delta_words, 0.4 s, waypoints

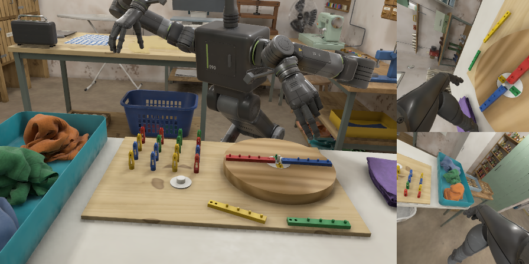R -245 237 1235, 0 100 0, -62 0 -78, 96, tips 15 -12 123, 21 106 124, 4 106 125, -13 107 122, -28 104 102. L 313 344 815, 52 85 -2, 5 0 100, 96, tips 15 12 123, 24 -105 125, 6 -105 125, -10 -41 66, -21 -39 59. Base. Camera 510, 2 42 91, 100 -4 0

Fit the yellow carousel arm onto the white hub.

R right 0 tipaway 0 L left 14 up 1 near 11 tipaway 0 close 19t500484501i500512501m500512500r500500500l500500500 B500500500
